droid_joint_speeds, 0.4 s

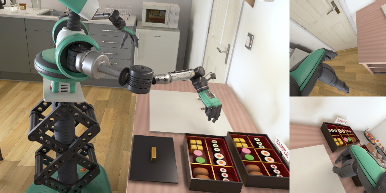R joints 90 51 -89 75 46 -89 99, 612 -430 76, 4 -6 -100, 31 -95 7, 1, tips 15 35 125, 16 59 126, 6 44 74, -10 40 66, -21 39 59. L joints 65 96 -42 132 75 -75 50, 423 338 211, 0 0 -100, -98 -18 0, 96, tips 15 12 123, 21 -106 124, 4 -106 125, -13 -107 122, -28 -104 102. Torso joints 252. Base. Camera -73 -1354 689, 32 85 -43, 95 -32 7

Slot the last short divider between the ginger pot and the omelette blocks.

[-0.03, -0.38, 0.04, -0.15, -0.04, 0.30, -0.32, 0.99, 0.000, 0.000, 0.000, 0.000, 0.000, 0.000, 0.000, 0.000, 0.000, 0.000, 0.000, 0.000, 0.000, 0.000, 0.000, 0.00, 0.00, 0.00, 0.00, 0.00, 0.00, 0.00, 0.00, 0.000, 0.000, 0.000, 0.000, 0.000, 0.000, 0.000, 0.000, 0.000, 0.000, 0.000, 0.000, 0.000, 0.000, 0.000, 0.000, 0.000, 0.000, 0.000]
